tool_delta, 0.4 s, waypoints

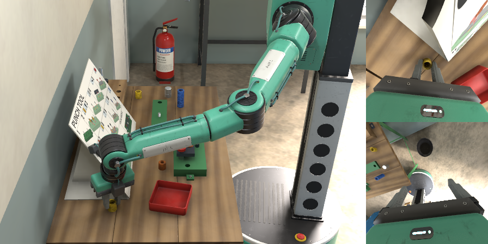R 36 626 2006, 0 100 0, 14 0 99, 110. L -186 933 1044, -10 98 17, 85 0 52, 24. Base. Camera 962, 1 53 85, 100 -2 0

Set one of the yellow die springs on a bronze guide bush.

R500500500 L499506481501500494476 B500500500
